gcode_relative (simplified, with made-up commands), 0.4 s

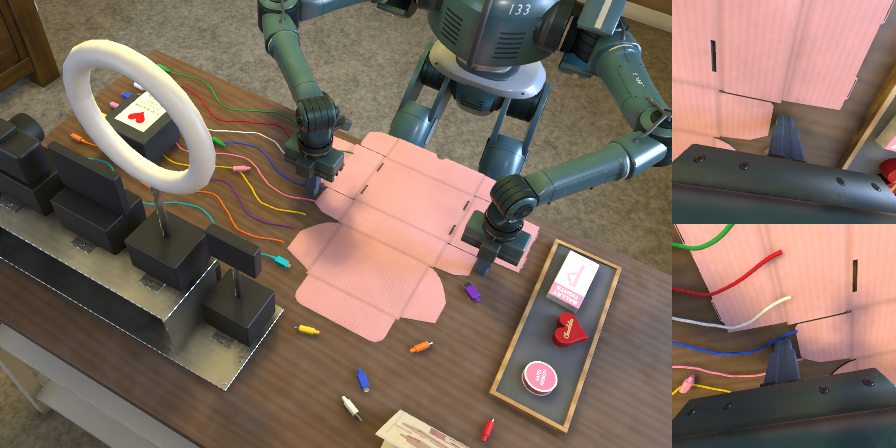R 535 -186 12, 0 -1 -100, 5 100 -1, 0. L 552 196 12, 1 0 -100, 6 100 0, 0. Base. Camera 1312 189 1007, -57 -23 -79, -44 89 6

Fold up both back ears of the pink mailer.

T1 G91 G1 X0.7 Y8.6 Z1.2
T2 G91 G1 X-0.1 Y-8.8 Z0.5 A0.0 B0.0 C0.0 S0.4
